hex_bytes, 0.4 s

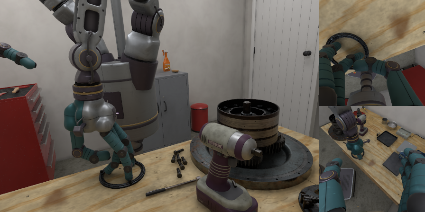R -473 23 569, 73 60 -34, -40 -3 -92, 202, tips 0 -119 232, 37 116 235, 0 116 235, -37 116 235. L -240 369 592, -9 100 0, -100 -9 -2, 0, tips 0 -35 181, 37 -112 234, 0 -41 235, -37 -112 234. Camera 1265, -2 29 96, 100 8 0

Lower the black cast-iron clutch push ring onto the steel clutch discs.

8018098078018007FF0008008008008008008008008008008008008008058008028008007FEFFF8008008008007267AD8008008008007327B3
